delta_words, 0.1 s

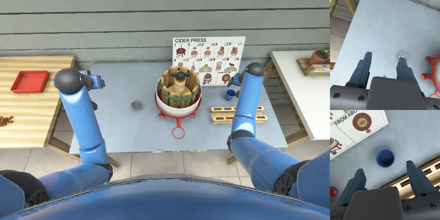R 403 722 546, 12 93 35, 95 0 -31, 80. L -294 545 422, -10 81 58, 99 0 17, 50. Base. Camera 872, 0 88 48, 100 0 0

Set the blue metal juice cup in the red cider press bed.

R down 21 L down 21 B500500500
